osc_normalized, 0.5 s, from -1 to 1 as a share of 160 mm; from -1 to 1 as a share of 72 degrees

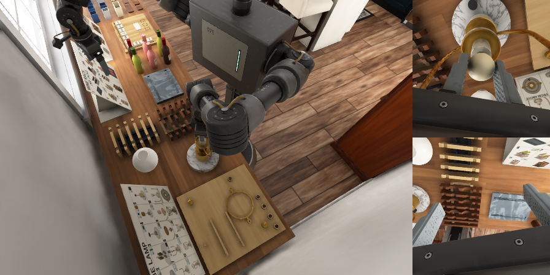R 483 -345 465, 0 0 -100, 0 -100 0, 110. L 340 89 247, 0 0 -100, 79 62 0, 34. Base. Camera 678 430 1079, -36 -33 -87, -69 72 0

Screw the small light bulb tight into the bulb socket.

[0.000, 0.000, 0.000, 0.000, 0.000, 0.000, -1.00, 0.000, -0.001, 0.003, -0.005, -0.003, -0.553, 0.45, 0.000, 0.000, 0.000]
